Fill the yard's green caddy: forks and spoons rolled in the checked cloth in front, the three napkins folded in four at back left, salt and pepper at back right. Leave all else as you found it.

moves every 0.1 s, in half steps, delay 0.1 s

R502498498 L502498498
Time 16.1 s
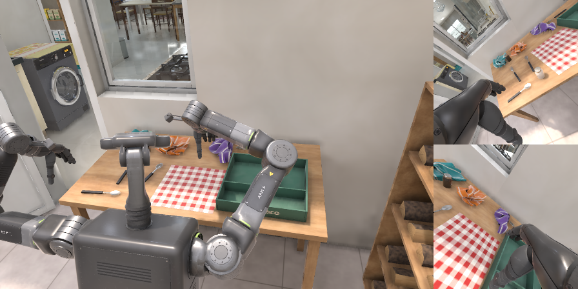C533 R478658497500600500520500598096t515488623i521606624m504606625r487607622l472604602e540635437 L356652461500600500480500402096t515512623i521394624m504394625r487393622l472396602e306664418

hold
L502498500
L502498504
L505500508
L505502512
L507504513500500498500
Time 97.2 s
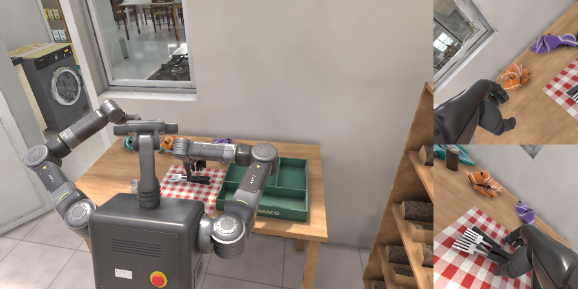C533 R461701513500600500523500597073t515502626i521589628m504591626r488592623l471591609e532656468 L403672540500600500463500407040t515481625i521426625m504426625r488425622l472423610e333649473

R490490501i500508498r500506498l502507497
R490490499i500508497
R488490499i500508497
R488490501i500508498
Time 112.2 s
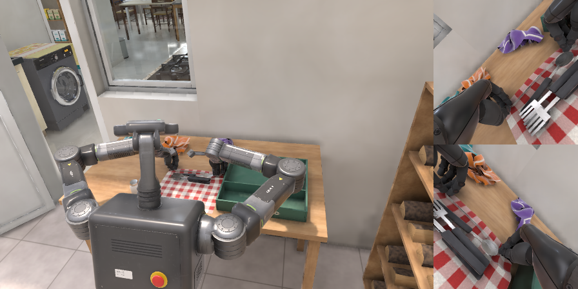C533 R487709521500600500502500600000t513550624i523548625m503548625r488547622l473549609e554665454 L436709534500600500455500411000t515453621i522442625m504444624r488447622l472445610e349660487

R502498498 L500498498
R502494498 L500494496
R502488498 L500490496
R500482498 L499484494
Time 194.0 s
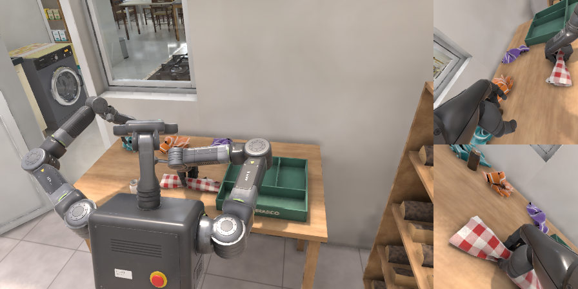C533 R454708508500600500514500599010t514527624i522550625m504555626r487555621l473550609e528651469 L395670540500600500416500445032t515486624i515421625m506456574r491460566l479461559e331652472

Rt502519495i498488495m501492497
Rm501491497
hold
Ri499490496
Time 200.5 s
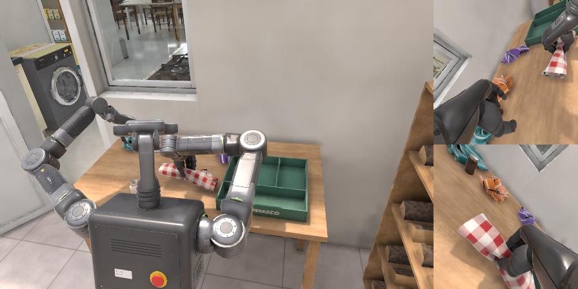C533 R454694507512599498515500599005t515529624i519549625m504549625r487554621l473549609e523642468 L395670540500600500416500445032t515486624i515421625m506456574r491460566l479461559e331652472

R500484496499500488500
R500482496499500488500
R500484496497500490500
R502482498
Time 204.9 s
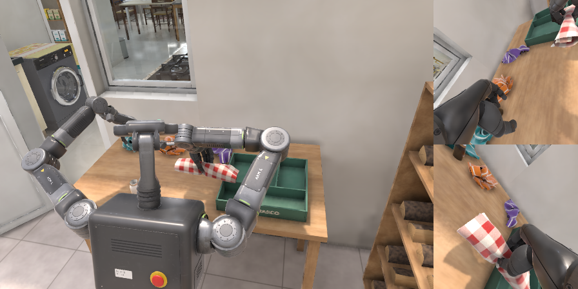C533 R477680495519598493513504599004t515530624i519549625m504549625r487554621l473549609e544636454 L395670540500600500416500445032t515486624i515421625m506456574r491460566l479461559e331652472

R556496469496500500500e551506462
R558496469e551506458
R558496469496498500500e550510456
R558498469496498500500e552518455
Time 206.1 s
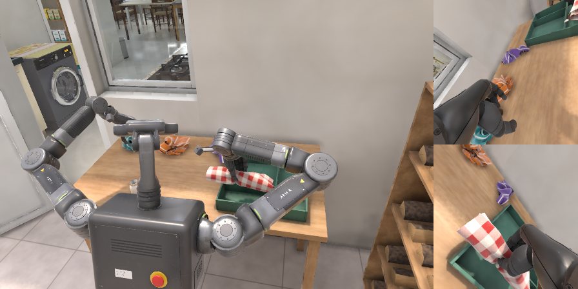C533 R510681479517598488511510599004t515530624i519549625m504549625r487554621l473549609e571645426 L395670540500600500416500445032t515486624i515421625m506456574r491460566l479461559e331652471

R548508476496500500500
R544508478
R542510478498500500500
R537510481498500500500
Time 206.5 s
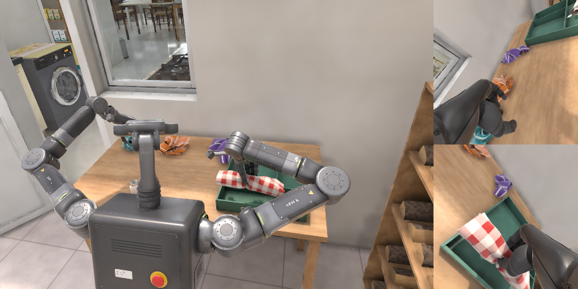C533 R518683475517598486511512599004t515530624i519549625m504549625r487554621l473549609e575649419 L395670540500600500416500445032t515486624i515421625m506456574r491460566l479461559e331652471

R535512483
R531512485498498500500
R527512488
R521512490
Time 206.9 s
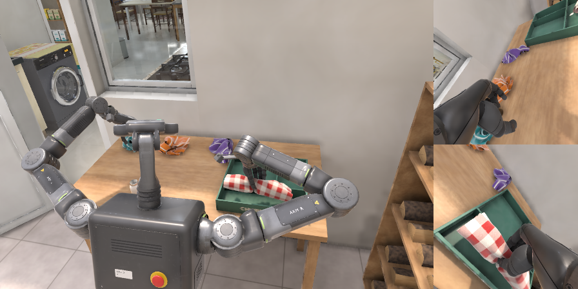C533 R524686472517598485510513599004t515530624i519549625m504549625r487554621l473549609e578653411 L395670540500600500416500445032t515486624i515421625m506456574r491460566l479461559e331652472

R515512493498500500500
R510508495
hold
hold
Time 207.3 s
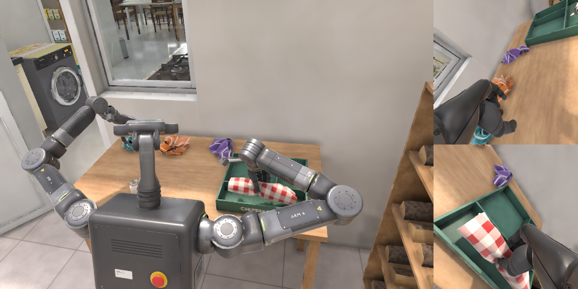C533 R528689471516597484510514599004t515530624i519549625m504549625r487554621l473549609e579656407 L395670540500600500416500445032t515486624i515421625m506456574r491460566l479461559e331652472

hold
hold
hold
R498496498
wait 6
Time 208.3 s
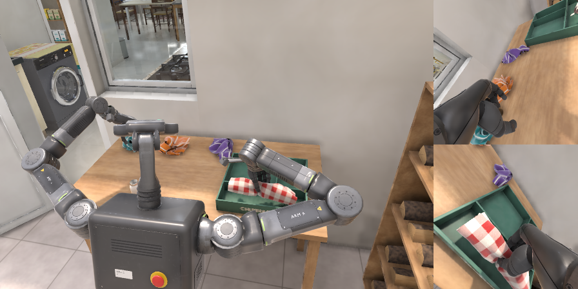C533 R528689471516597484510514599004t515530624i519549625m504549625r487554621l473549609e579656407 L395670540500600500416500445032t515486624i515421625m506456574r491460566l479461559e331652472

hold
hold
hold
hold
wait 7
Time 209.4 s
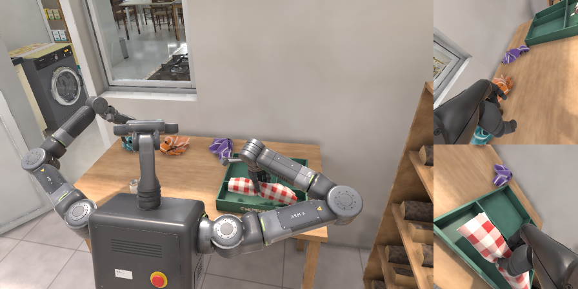C533 R528689471516597484510514599004t515530624i519549625m504549625r487554621l473549609e579656407 L395670540500600500416500445032t515486624i515421625m506456574r491460566l479461559e331652472

hold
hold
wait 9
R498502498
R498508498
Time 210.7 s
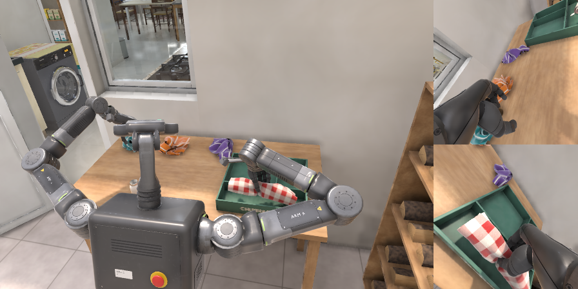C533 R528689471516597484510514599004t515530624i519549625m504549625r487554621l473549609e579656407 L395670540500600500416500445032t515486624i515421625m506456574r491460566l479461559e331652472

R498514498
R498516496
R498520496500500502500
R496522496
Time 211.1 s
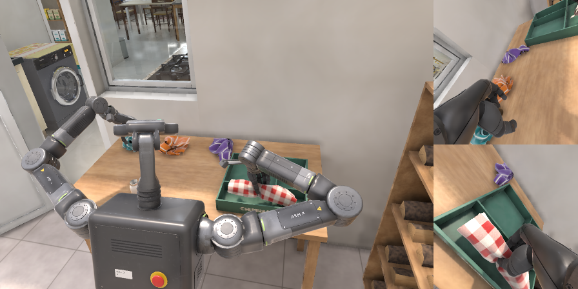C533 R527692470516597484510514598003t515530624i519549625m504549625r487554621l473549609e579657406 L395670540500600500416500445032t515486624i515421625m506456574r491460566l479461559e331652472

R496526496
R496530496
R496532496
R496532496
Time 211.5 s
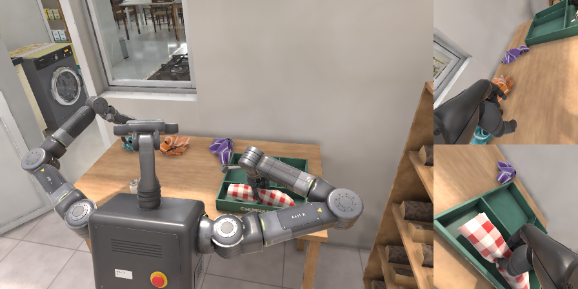C533 R527697470516598484510514599004t515530624i519549625m504549625r487554621l473549609e579658406 L395670540500600500416500445032t515486624i515421625m506456574r491460566l479461559e331652472

R498524498e502502498
R500514502502502502500
R500508502
R502508502500502504500
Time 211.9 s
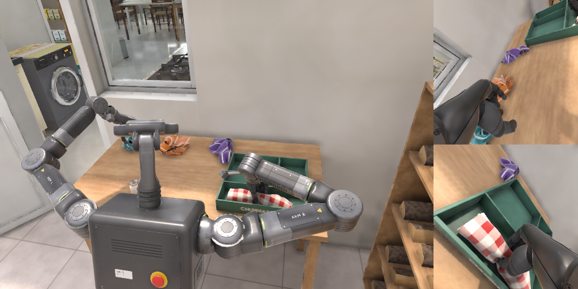C533 R526702470515598485510514599003t515531624i519549625m504548625r487554621l473549609e580660405 L395670540500600500416500445032t515486624i515421625m506456574r491460566l479461559e331652472

R502508502
R502506504
R500506502500502502500
R500506502
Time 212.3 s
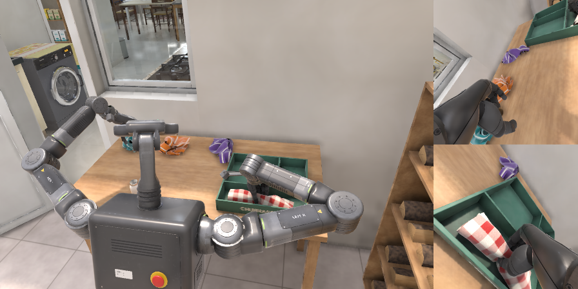C533 R527704471513598485510514598002t515531624i519549625m504548625r487554621l473549609e580660405 L395670540500600500416500445032t515486624i515421625m506456574r491460566l479461559e331652472

R500506502
R500506502500500502500
R500504500
R502504500502500502500
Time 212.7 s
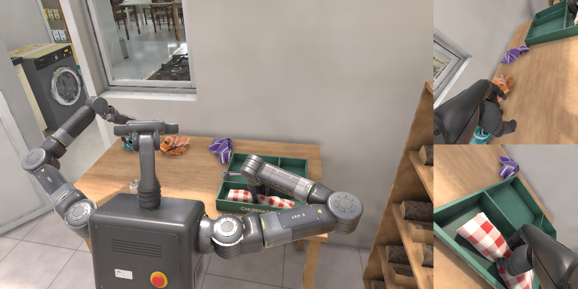C533 R527706472512598484511514598002t515531624i519549625m504548625r487554621l473549609e580661405 L395670540500600500416500445032t515486624i515421625m506456574r491460566l479461559e331652472

R502502500502502502500
R500502500
Rt502517495
hold
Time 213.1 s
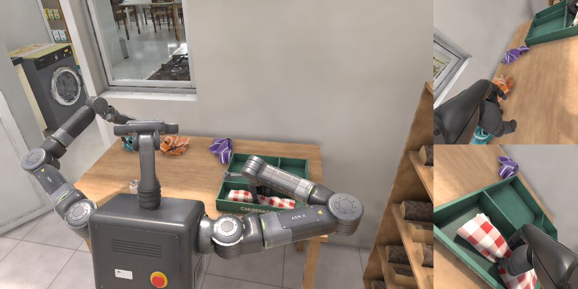C533 R527706472511598485512514598002t515531624i519549625m504548625r487554621l473549609e580661404 L395670540500600500416500445032t515486624i515421625m506456574r491460566l479461559e331652472

hold
hold
R500498496502500502500t502515497i501492497m501499499r500501500l499502500
R500498496502502502500t501508499i501501500m500505500r500504501l498507500
R499498494t501505500i501508500m500509500l499512501
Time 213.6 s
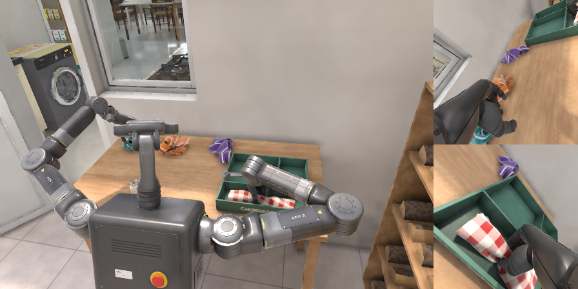C533 R527706472510598486512513598003t515531624i520550625m504549625r487555621l473550609e580662404 L395670540500600500416500445032t515486624i515421625m506456574r491460566l479461559e331652472

R500498496502504502500t501500500i501512500m500511500r500507501l501509500
R500496496t500502500i501508499m500506500r500502500l501505500
R502496496504502502500t500496500i501510500m500508500r500506500l501506499
R502496496504502500500t500497500i500503500m500503500r500502500l500505500
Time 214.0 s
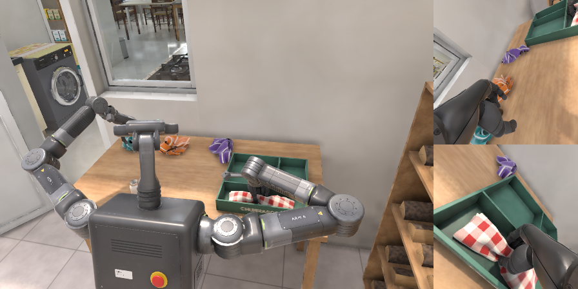C533 R527706472509599486513513598011t515533624i521560625m504560625r487561622l473560610e580662403 L395670540500600500416500445032t515486624i515421625m506456574r491460566l479461559e331652472

R500496496504502502500t500493500i500505500m500507500r500506500l500507500
Rt500497500i500501500m500505500r500503500l500503500
R500496498502502502500t500495500i500505500m500509500r500506500l500506500
R500496498502504500500t500498500i500502500r500503500l500503500
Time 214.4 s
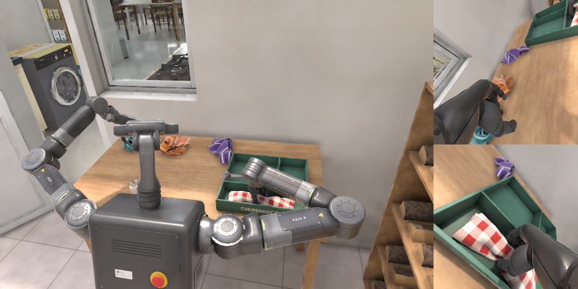C533 R527706471508599488514511598021t515528624i521565625m504564625r487566622l473567609e580662401 L395670540500600500416500445032t515486624i515421625m506456574r491460566l479461559e331652472

R500494498504504500500t500494500i500506500m500511500r500505500l500506500
Rm500509500
hold
Rt500497500i500502500m500507500r500503500l499503500
